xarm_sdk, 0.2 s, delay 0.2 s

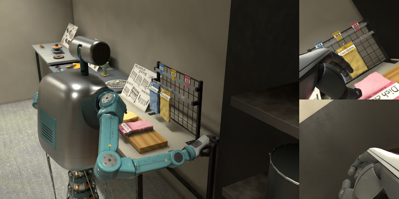R 378 -564 263, 81 -14 -57, 56 -10 82, 6, tips 18 32 107, 18 62 108, 6 43 74. L 417 197 151, 54 -42 -73, -74 17 -65, 40, tips 15 -19 124, 22 -74 125, 4 -75 125. Base. Camera -649 -1354 1005, 59 71 -37, 77 -64 0
right.set_servo_cartesian([378.5, -564.5, 262.8, 124.8, -0.1, 80.2])
right.set_gripper_position(50)
right.move_thumb(17.5, 31.9, 106.5)
right.move_index(18.1, 61.7, 107.6)
right.move_middle(6.1, 43.5, 73.9)
left.set_servo_cartesian([416.8, 197.4, 150.5, -138.5, -12.5, -113.9])
left.set_gripper_position(358)
left.move_thumb(15.1, -19.3, 124.4)
left.move_index(21.5, -74.5, 125.3)
left.move_middle(4.0, -74.9, 125.0)
base.move(0.0, 0.0, 0.0)

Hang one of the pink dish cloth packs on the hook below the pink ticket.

right.set_servo_cartesian([378.5, -564.6, 262.7, 124.9, -0.1, 80.1])
right.set_gripper_position(49)
right.move_thumb(17.6, 31.1, 107.0)
right.move_index(18.1, 61.3, 107.5)
right.move_middle(6.3, 43.5, 74.2)
left.set_servo_cartesian([378.0, 201.5, 85.0, -135.0, -10.8, -114.4])
left.set_gripper_position(355)
left.move_thumb(15.2, -19.1, 124.4)
left.move_middle(4.1, -74.2, 125.1)
